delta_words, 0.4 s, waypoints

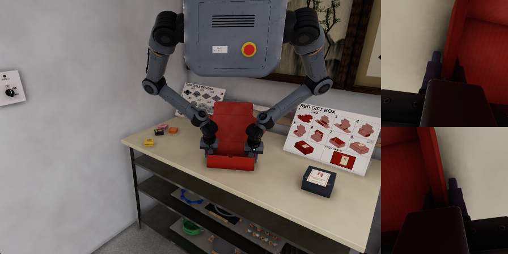R 329 711 1206, 10 94 31, 98 -4 -19, 15. L 91 707 1255, 1 93 36, 99 5 -16, 15. Base. Camera 1533, -1 39 92, 100 2 0

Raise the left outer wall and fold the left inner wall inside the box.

R right 0 tipright 1 close 2 L left 2 down 14 tipleft 1 close 2 B500500500
